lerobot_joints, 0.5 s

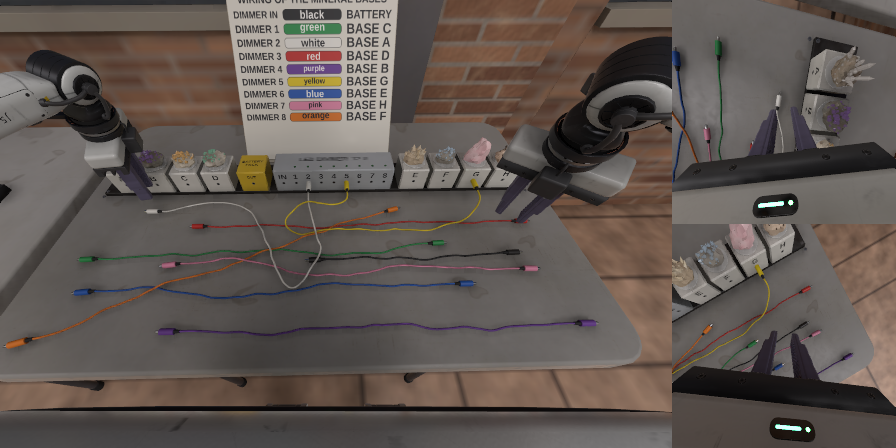R joints 119 61 -120 119 -98 80 94, 453 -322 147, 24 -18 -96, -60 -80 0, 26. L joints 82 52 -85 71 -106 85 128, 574 441 81, 11 17 -98, 94 30 16, 26. Torso joints 289. Base. Head 0 53. Camera 144 0 510, 61 0 -79, 0 -100 0
{"right_j1.pos": 118.7, "right_j2.pos": 60.5, "right_j3.pos": -119.9, "right_j4.pos": 118.9, "right_j5.pos": -97.5, "right_j6.pos": 80.5, "right_j7.pos": 93.8, "right_grip.pos": 20, "left_j1.pos": 82.2, "left_j2.pos": 52.0, "left_j3.pos": -84.6, "left_j4.pos": 70.8, "left_j5.pos": -105.8, "left_j6.pos": 85.1, "left_j7.pos": 127.9, "left_grip.pos": 20, "t1.pos": 289.0, "forward.pos": 0.0, "left.pos": 0.0, "turn_left.pos": 0.0, "pan.pos": 0.1, "tilt.pos": 52.6}

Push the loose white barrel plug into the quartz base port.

{"right_j1.pos": 118.7, "right_j2.pos": 60.6, "right_j3.pos": -119.9, "right_j4.pos": 118.9, "right_j5.pos": -97.5, "right_j6.pos": 80.5, "right_j7.pos": 93.8, "right_grip.pos": 20, "left_j1.pos": 78.1, "left_j2.pos": 51.0, "left_j3.pos": -87.4, "left_j4.pos": 68.4, "left_j5.pos": -108.0, "left_j6.pos": 80.5, "left_j7.pos": 113.0, "left_grip.pos": 20, "t1.pos": 289.0, "forward.pos": 0.1, "left.pos": 0.0, "turn_left.pos": 0.0, "pan.pos": 0.2, "tilt.pos": 52.6}
